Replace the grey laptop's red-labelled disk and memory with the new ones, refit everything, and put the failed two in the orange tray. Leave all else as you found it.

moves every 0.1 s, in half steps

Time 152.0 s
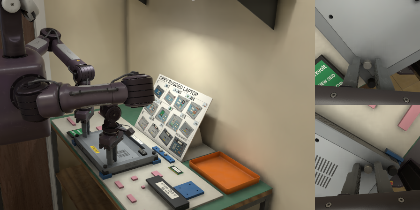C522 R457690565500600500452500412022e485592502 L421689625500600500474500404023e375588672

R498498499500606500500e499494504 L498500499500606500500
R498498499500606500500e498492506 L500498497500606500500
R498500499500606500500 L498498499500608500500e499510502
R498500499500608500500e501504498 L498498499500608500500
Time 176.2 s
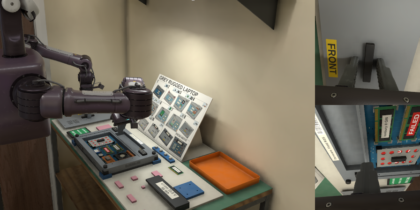C522 R460680616474586543415500448000e484606513 L411696696500600500551500414030e347596673

L497476498
L497454498500500500497
L503442490
L506446475
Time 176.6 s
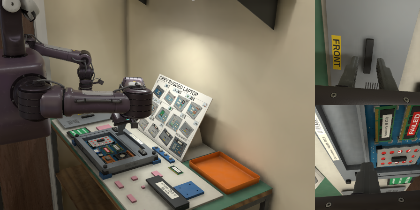C522 R460680617474587543415500448000e484606513 L411690696500600500551500414030e344596673

L513462455
L521480436
L530492418
L531496406
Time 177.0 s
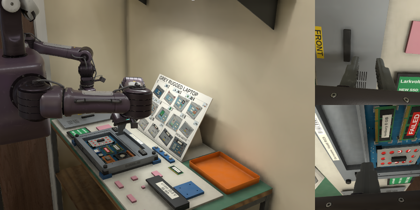C522 R460680616474586543415500448000e484606513 L415683685500600500551500414027e345595673

L533496403
L533498400
L534498401
L533498403
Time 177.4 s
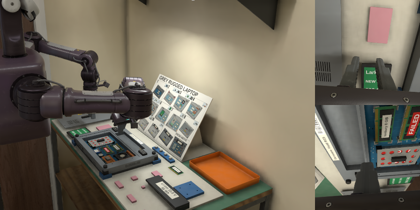C522 R460680616474586543415500448000e484606513 L423683661500600500551500414027e354593674

L533496403e567480499
L534496401
L533496403
L533498403
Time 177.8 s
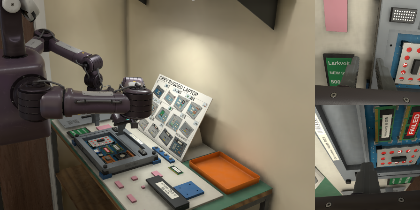C522 R460680616474586543415500448000e484606513 L430683643500600500551500414027e370589673

L532498405
L532498407e589482473
L526498423e577472469
L518496444e552478476
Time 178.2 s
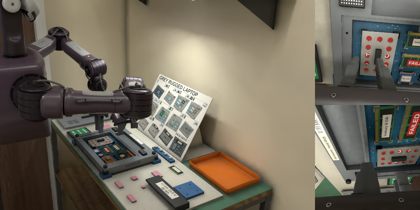C522 R460680616474586543415500448000e484606513 L437683623500600500551500414027e388586668

L508498471
L501498491
hold
hold
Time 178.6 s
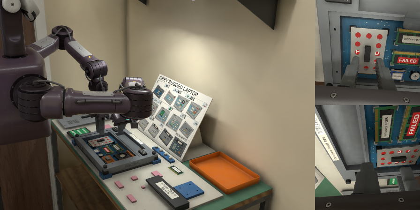C522 R460680616474586543415500448000e484606513 L439682617500600500551500414027e391585666

hold
hold
R500516497 L498522499
R500534497 L498544499
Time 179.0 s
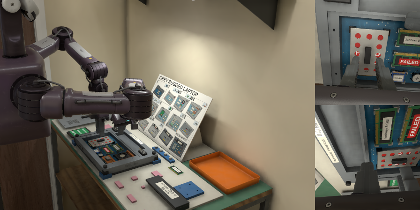C522 R460683616474587543415500448000e484606513 L439686617500600500551500414027e392586666

R498538499 L498546499
R500532500 L498536499
R500526497 L500518497
R498518496
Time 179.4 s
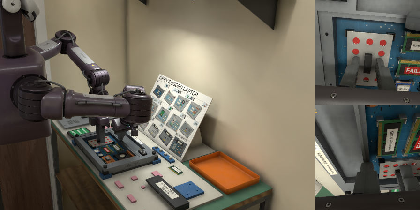C522 R460688617474586543415500448000e483610514 L439692617500600500551500414027e394590666

hold
R498512496 L498500499500498500473
hold
L500500500500500500500
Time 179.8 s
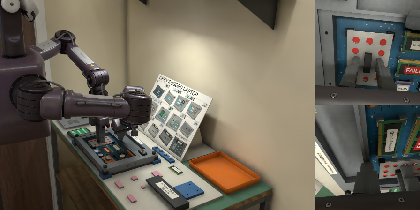C522 R460688617474586544415500448000e483611514 L439692617500600500552500414027e394590666

hold
hold
hold
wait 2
R498518496 L498486499
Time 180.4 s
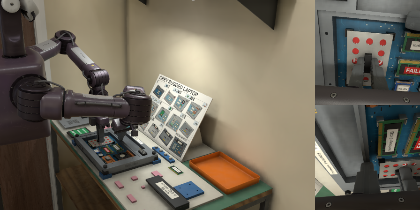C522 R460688617474586544415500448000e483611514 L439692617500600500551500414011e394590666

R498522496 L498472499
L498460499
R498524496 L500466500
L502484501
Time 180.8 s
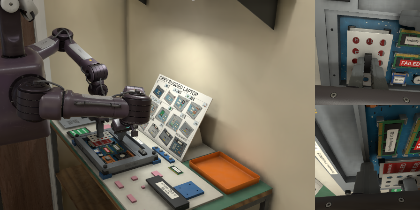C522 R460688617474586544415501448000e483611514 L439686617500600500551500414011e392587666

hold
L500500500
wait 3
L499500502
hold
hold
L500500503
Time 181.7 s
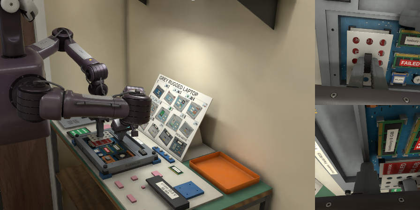C522 R460688617473586544415500448000e483611514 L438686617500600500551500414011e392587666

hold
hold
L498490506
R498520496 L498482516
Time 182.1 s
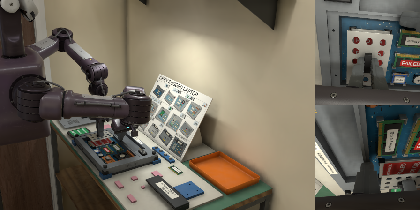C522 R460688617473586544415500448000e483611514 L439686618500600500551500414011e391587666

R498502496 L496486539
R498482496496500499540 L496494564e461496514
R497466498498498496540 L493498581e447496519
R493462500500494493540 L492498590e446500517
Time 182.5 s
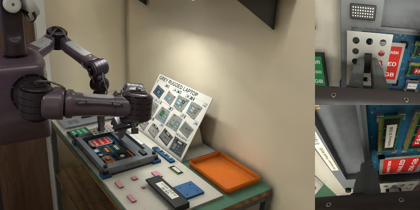C522 R460685617474587542415500447005e484609514 L438683631500600499551500414011e382586670

R490478497501488488540 L491498595
R487490498501482486540 L494498597
R487496498501476481540 L494500597
R486498499501474478529 L494500594
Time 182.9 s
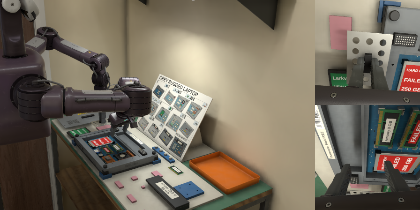C522 R458682617478589540421508439055e483605516 L437683650500600499551499414011e371587673

R484498498499474477500e495474528 L494504577
R482496497498472479500e492472529 L496512556e500502500
R485496497498472479500e493476527 L497530532
R487496498500472480500e490476527 L499544514
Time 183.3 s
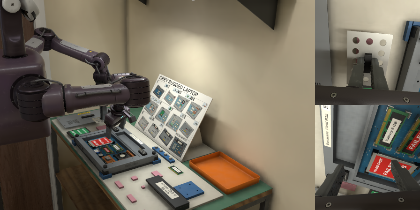C522 R455682617485592536438519424077e482599522 L436686666500600499551500414011e368588673

R485498497498474479500 L498548503
R486496499497474480500 L501536498
R486496499498478486500 L500524497e509520501
R491496499498486489500 L498516499501500498518e500522503
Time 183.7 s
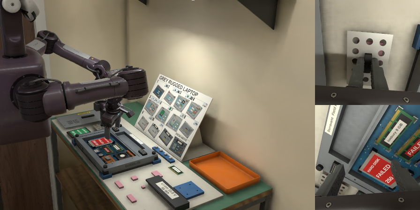C522 R452681617492594532458525413077e480594527 L436695667500600500551500414011e370592674

R495498496499492494500 L498508496
L498502496500500500500
L500500497
hold
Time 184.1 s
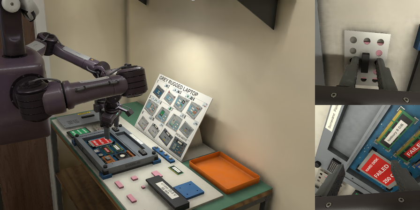C522 R451681617493595531464526411077e479593528 L436697667500600500551500414028e370594674

hold
hold
hold
R494500498499494494500 L500474497
R491500499498484489500 L500448497500500500472
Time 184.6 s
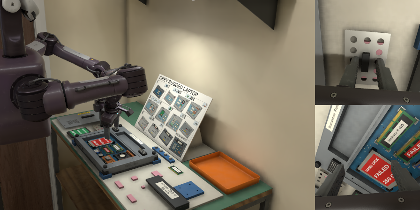C522 R451681617494595530465527410077e479593529 L436695667500600500551500414029e369593674

R487498498496476485500 L499438494498496499500
R484498498496472482500 L498446489496492499500
R482498497494470481500 L500466483493484500500
R484500498492470480500 L504486478490476500500
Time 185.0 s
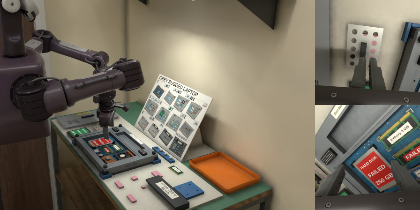C522 R448681617500596527485527405077e475589534 L436685666501600497555497417006e366591674

R484500498492470480500 L505496472486472499500
R484498498492468480500 L503498468483468500500
R481498499491468481500 L502498467483466500500
R484498498490470483500 L505498466484468501500
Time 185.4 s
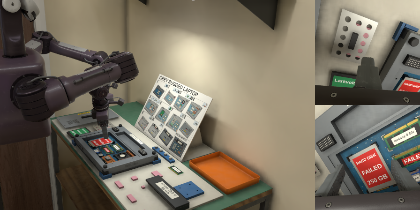C522 R445681618508597522512521403077e470585542 L437684660502599487572489432000e365593674

R484500498490470483500 L505498466483468503500
R484498498490468483500 L505498466482468504500
R484498498487468483500 L503498468481468506500
R484498498489470485500 L503498468481468506500e499504502
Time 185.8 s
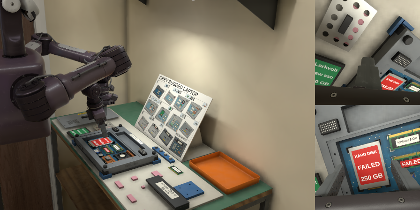C522 R441681618517597516540508409077e463581549 L438684652505596473589484457000e364595674

R487500498491476489500 L505496466481468506500e500502500
R491498496491484491500 L505496466483468507500
R495498496496492495500 L505496466481470509500
L503498468480470510500
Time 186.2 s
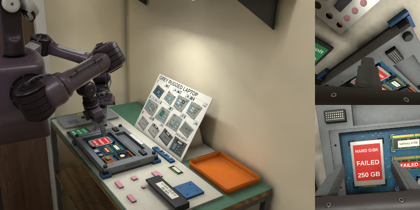C522 R439681618522597513551500414077e459580553 L439683646507593463596484479000e363596674

L503498468480470510500
R498498499500500500500 L503498468482470512500
L503496468482472512500
L503496468482474512500
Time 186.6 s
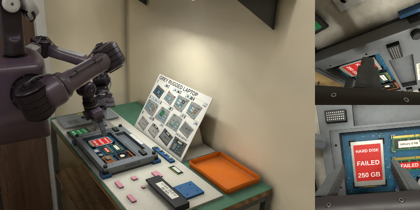C522 R439681618522597513552500415077e458580553 L440683640509587451600491503000e362599675

L503498472485478511500
L502496480489484509500
L501496488494490505500
hold
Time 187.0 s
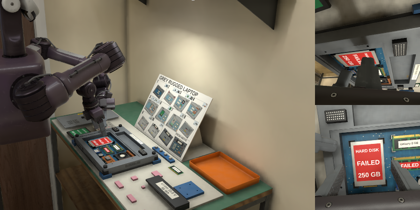C522 R439681618522597513552500415077e458580553 L441683635510582444598500518000e362600675

hold
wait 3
L498498496
hold
hold
